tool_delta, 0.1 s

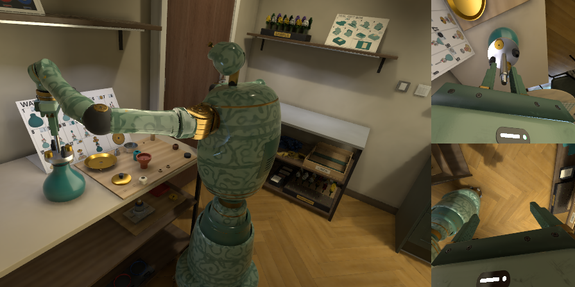R 327 542 1560, 0 100 0, 54 0 84, 110. L -540 436 836, 0 100 0, 38 0 -93, 28. Base. Camera 716, 6 44 89, 99 -13 0

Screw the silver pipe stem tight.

L500501501500500448500 B500500500
